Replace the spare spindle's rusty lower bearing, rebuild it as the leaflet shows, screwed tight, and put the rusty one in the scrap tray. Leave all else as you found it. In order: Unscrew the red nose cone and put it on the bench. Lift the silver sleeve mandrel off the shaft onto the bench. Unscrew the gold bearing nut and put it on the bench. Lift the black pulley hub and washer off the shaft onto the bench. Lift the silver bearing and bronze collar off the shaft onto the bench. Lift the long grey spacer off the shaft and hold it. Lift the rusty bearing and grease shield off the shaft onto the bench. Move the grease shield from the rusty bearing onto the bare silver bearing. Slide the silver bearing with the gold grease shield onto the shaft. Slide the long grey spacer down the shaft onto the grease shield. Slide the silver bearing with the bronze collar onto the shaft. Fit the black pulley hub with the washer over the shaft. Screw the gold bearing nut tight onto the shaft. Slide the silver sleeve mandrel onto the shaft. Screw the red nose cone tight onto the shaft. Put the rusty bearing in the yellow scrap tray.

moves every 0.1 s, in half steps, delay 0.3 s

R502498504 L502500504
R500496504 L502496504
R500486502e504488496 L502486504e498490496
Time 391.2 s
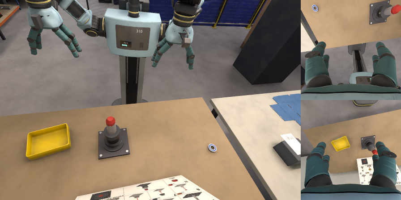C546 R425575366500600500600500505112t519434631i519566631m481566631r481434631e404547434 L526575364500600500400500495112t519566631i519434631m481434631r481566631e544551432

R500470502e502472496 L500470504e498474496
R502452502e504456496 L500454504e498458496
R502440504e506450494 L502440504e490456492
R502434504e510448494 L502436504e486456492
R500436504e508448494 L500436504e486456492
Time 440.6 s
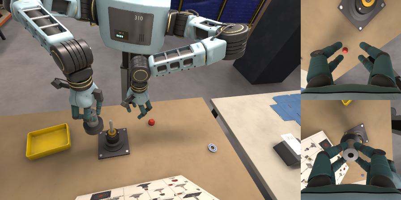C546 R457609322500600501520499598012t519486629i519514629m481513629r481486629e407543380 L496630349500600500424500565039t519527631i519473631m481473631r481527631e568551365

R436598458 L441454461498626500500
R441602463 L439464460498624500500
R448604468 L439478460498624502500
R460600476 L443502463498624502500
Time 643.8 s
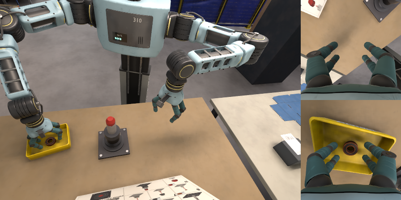C546 R402665329500600500579500561060t519462631i519538631m481538631r481462631e374569389 L526617340500600500420500560060t519538631i519462631m481462631r481538631e594560376

R489426530
R493458519
hold
R501494504
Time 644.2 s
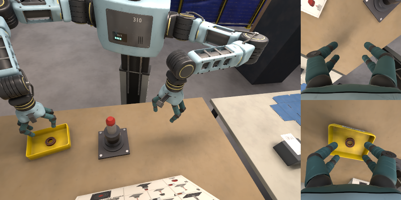C546 R400645334500600499579501561060t519462631i519538631m481538631r481462631e367560398 L526617340500600500420500560060t519538631i519462631m481462631r481538631e594560376

hold
hold
hold
hold
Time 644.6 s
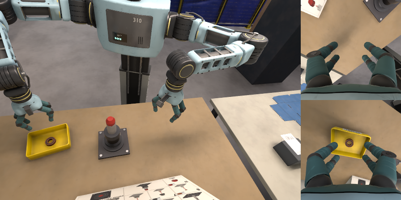C546 R399640336500600500579500561060t519462631i519538631m481538631r481462631e366559401 L526617340500600500420500560060t519538631i519462631m481462631r481538631e594560376

hold
hold
hold
hold
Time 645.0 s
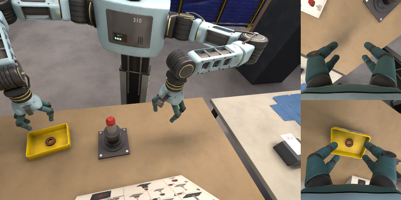C546 R399640336500600500579500561060t519462631i519538631m481538631r481462631e366559401 L526617340500600500420500560060t519538631i519462631m481462631r481538631e594560376

hold
hold
hold
hold
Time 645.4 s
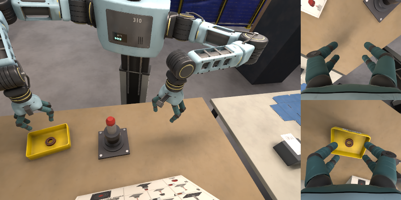C546 R399640336500600500579500561060t519462631i519538631m481538631r481462631e366559400 L526617340500600500420500560060t519538631i519462631m481462631r481538631e594560376

done
